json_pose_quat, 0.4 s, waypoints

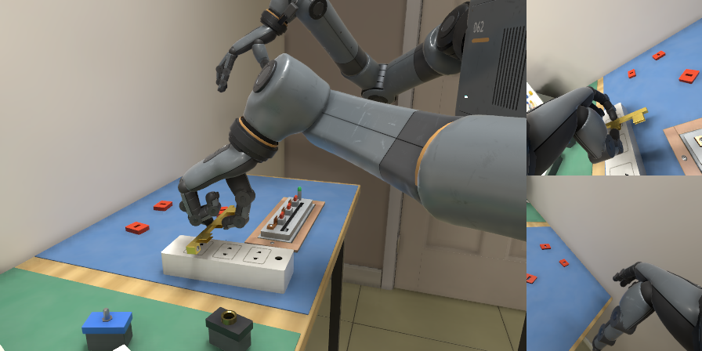R 533 -288 228, 0 0 -100, 100 0 0, 96, tips 17 -13 122, 29 106 123, 6 107 125, -18 107 121. L 535 122 59, -1 -4 -100, -100 3 1, 6, tips 17 -30 107, 25 -60 109, 6 -45 64, -14 -43 56. Base. Camera 425 622 296, 8 -95 -30, -100 -8 -1
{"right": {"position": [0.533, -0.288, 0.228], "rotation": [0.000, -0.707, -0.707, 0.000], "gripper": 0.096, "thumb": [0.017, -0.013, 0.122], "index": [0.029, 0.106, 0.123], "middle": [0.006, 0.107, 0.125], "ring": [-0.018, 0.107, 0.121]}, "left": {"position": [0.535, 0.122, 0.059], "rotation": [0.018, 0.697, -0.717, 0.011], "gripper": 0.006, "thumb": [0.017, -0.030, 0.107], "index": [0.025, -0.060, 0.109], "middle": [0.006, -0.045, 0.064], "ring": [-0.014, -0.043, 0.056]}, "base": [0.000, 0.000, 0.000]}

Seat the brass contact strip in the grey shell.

{"right": {"position": [0.533, -0.289, 0.228]}, "left": {"position": [0.535, 0.121, 0.043], "rotation": [0.017, 0.696, -0.718, 0.011], "gripper": 0.000, "thumb": [0.018, -0.035, 0.106], "index": [0.025, -0.053, 0.105], "ring": [-0.013, -0.043, 0.056]}}
